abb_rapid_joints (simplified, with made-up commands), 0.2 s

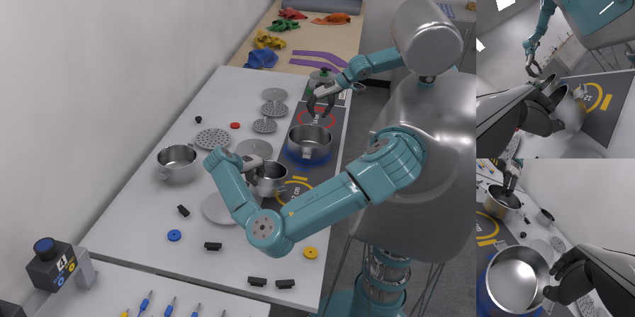R joints 49 88 -60 132 60 -39 27, 403 -297 1004, 9 5 -99, 88 46 11, 22, tips 15 28 124, 21 66 125, 4 65 125. L joints 50 38 -49 90 102 -74 -66, 440 116 953, -4 -25 -97, 15 96 -25, 0, tips 15 -42 124, 22 -56 125, 4 -57 126. Torso joints 361. Base. Camera -31 1001 1796, 42 -68 -60, -86 -52 0
T_ROB_R: MoveAbsJ [49.1,87.7,-60.1,131.8,59.7,-38.9,27.0], v10, fine, tool0;
T_ROB_R: g_MoveTo 22.1;
T_ROB_R: Set_thumb [15.3,28.3,124.1];
T_ROB_R: Set_index [21.0,65.5,125.4];
T_ROB_R: Set_middle [4.2,65.2,125.2];
T_ROB_L: MoveAbsJ [49.7,37.8,-48.9,89.5,102.0,-73.9,-66.3], v10, fine, tool0;
T_ROB_L: g_MoveTo 0.0;
T_ROB_L: Set_thumb [15.3,-42.1,124.2];
T_ROB_L: Set_index [21.5,-55.9,125.2];
T_ROB_L: Set_middle [4.2,-56.9,125.9];
Set_torso [361.4];
Set_base [0.0,0.0,0.0];

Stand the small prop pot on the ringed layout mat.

T_ROB_R: MoveAbsJ [49.1,87.8,-60.1,131.8,59.8,-38.8,26.9], v10, fine, tool0;
T_ROB_R: g_MoveTo 22.5;
T_ROB_R: Set_thumb [15.3,28.4,124.1];
T_ROB_R: Set_index [21.0,65.4,125.4];
T_ROB_R: Set_middle [4.3,65.3,125.1];
T_ROB_L: MoveAbsJ [51.9,33.5,-51.1,86.1,103.1,-79.7,-71.9], v150, fine, tool0;
T_ROB_L: Set_thumb [16.3,-57.1,118.2];
T_ROB_L: Set_index [20.5,-44.9,120.2];
T_ROB_L: Set_middle [4.2,-47.9,120.9];
